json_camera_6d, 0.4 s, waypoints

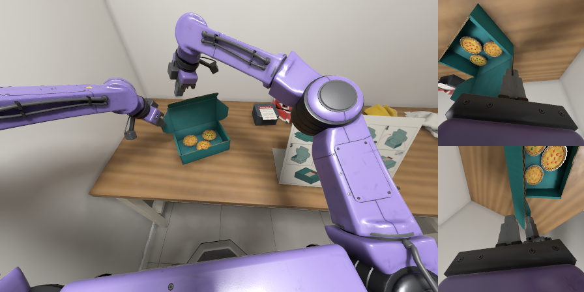R -147 -197 533, -41 35 84, 36 91 -21, 0. L -232 -92 583, 12 18 98, -91 -38 18, 2. Base. Camera 583, 0 -63 -78
{"right": {"position": [-0.147, -0.197, 0.533], "rotation": [0.839, -0.220, 0.498, 0.362, 0.909, -0.208], "gripper": 0.000}, "left": {"position": [-0.232, -0.092, 0.583], "rotation": [-0.404, 0.907, -0.122, -0.907, -0.380, 0.182], "gripper": 0.002}, "base": [0.000, 0.000, 0.000]}

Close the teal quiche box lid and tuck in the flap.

{"right": {"position": [-0.139, -0.166, 0.539], "rotation": [0.839, -0.219, 0.499, 0.360, 0.910, -0.206], "gripper": 0.000}, "left": {"position": [-0.231, -0.093, 0.581], "rotation": [-0.404, 0.907, -0.119, -0.907, -0.380, 0.184], "gripper": 0.000}, "base": [0.000, 0.000, 0.000]}
